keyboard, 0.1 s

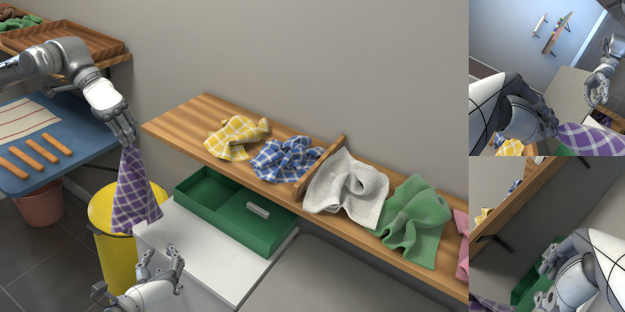R -129 727 564, -12 14 98, 99 0 12, 26, tips 15 30 134, 26 71 135, 7 72 135, -11 43 71. L -220 506 715, 42 91 3, -58 24 78, 0, tips 18 -46 135, 26 -56 136, 7 -51 135, -11 -46 60. Base. Camera 1637, 4 60 80, 100 -7 0

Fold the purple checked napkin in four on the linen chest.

R> w1 x1
